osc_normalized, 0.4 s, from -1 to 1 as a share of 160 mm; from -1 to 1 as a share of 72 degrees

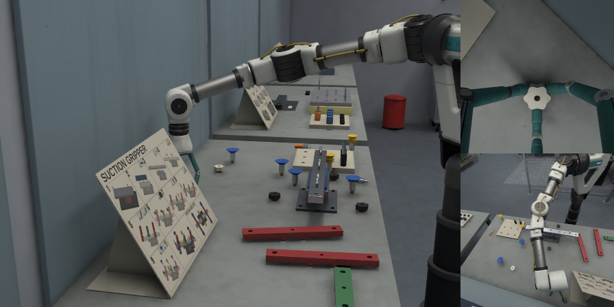R 665 -434 19, 0 0 -100, -26 -96 0, 28, tips 0 -21 199, 17 10 199, -18 10 198. Base. Camera 907 1117 603, -24 -93 -27, -97 25 0

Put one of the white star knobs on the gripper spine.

[0.001, 0.003, 0.037, 0.000, 0.000, 0.000, 0.30, 0.000, 0.161, -0.098, -0.191, -0.118, -0.163, 0.202, -0.117, -0.163, 0.000, 0.000, 0.000]
